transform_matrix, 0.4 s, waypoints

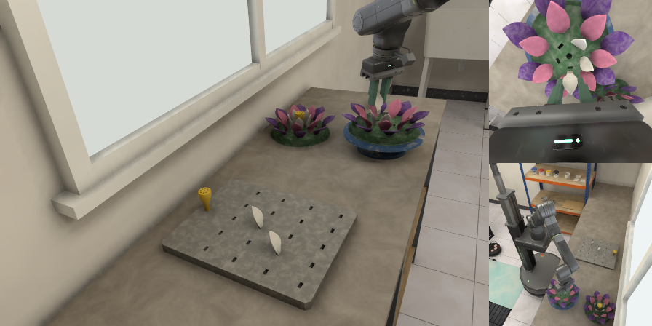R 499 -483 141, 8 -6 -100, 59 81 0, 27. Base. Camera 302 566 547, 46 -73 -50, -87 -49 -8
matrix: -0.803 0.590 0.081 0.499 0.587 0.807 -0.056 -0.483 -0.099 0.003 -0.995 0.141; gripper: 0.027
base: 0.000 0.000 0.000

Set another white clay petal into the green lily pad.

matrix: -0.803 0.590 0.083 0.500 0.587 0.807 -0.061 -0.482 -0.103 0.000 -0.995 0.130; gripper: 0.021
